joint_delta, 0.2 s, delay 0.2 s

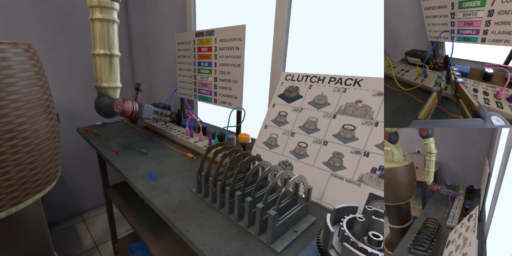R joints 2 32 85 68 158 74 -2, 586 77 84, 88 32 -36, 34 -94 0, 11. Torso joints 417. Camera 104 -704 330, 59 74 -31, 77 -63 -3

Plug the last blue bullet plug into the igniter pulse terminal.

R491518490482508491505489
